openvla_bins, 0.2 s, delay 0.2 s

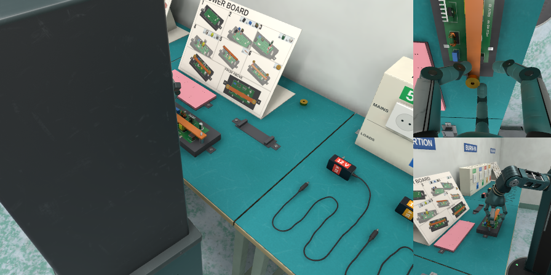R -146 -99 1067, 2 71 71, -96 22 -19, 40, tips 0 -28 152, 25 14 153, -25 14 152. Base. Camera 754, -2 -71 -71

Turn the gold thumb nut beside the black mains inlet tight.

128 128 128 128 128 128 71 128 128 128 128 128 128 128 128 128 128 128 128
